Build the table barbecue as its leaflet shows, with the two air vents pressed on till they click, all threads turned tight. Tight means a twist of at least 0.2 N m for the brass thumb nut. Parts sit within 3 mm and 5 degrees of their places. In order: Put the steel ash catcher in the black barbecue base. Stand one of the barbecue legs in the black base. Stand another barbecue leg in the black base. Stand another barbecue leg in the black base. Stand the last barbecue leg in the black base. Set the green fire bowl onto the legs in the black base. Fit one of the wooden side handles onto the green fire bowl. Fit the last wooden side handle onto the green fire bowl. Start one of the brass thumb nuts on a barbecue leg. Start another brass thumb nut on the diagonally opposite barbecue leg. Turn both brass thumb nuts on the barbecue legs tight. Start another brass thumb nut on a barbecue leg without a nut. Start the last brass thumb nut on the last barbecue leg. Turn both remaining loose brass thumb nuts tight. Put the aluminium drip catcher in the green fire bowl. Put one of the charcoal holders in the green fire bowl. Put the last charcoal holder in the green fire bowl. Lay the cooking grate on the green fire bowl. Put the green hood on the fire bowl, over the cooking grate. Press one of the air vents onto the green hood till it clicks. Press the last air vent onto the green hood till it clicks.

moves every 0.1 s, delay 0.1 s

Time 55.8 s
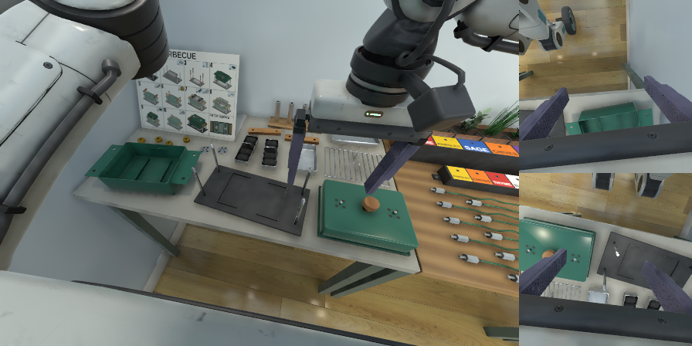C551 R532571301500600500401500516128e603515279 L394564290500600500401500516128e466510305 E509551

hold
B505500498
B518500492
B534500485
B544499481
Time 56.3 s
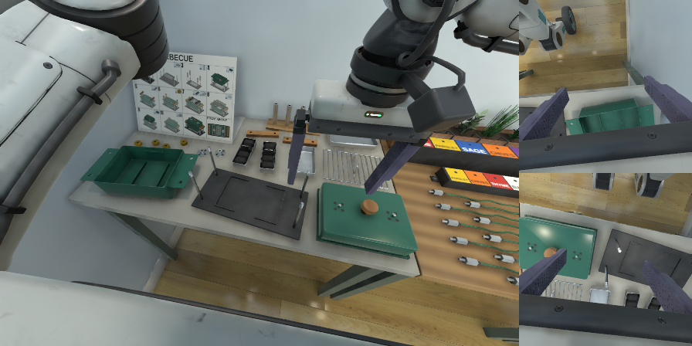C551 R532570302500600500401500516128e602515278 L394563290500600501401500516128e466510304 E509551

B544499481
B534499485
B518500492
hold
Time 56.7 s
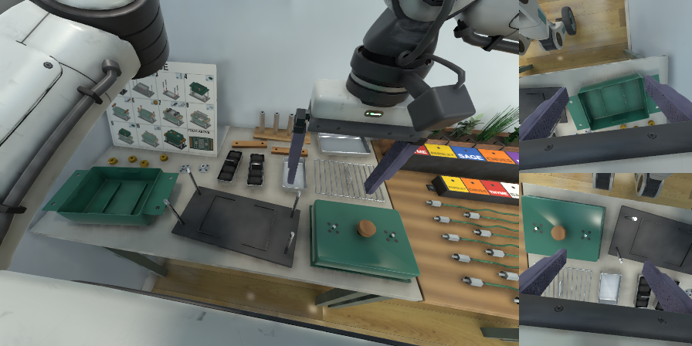C551 R532571301500600500401500516128e602515277 L394564289500600500401500516128e466510303 E509551

hold
hold
hold
hold
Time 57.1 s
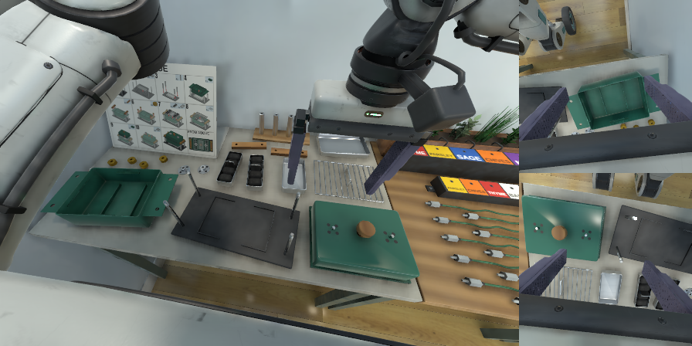C551 R532571301500600500401500516128e603515279 L394563290500600500401500516128e466510305 E509551

hold
R503504509498510501460
R506510519496522501460
R508514528494531502460
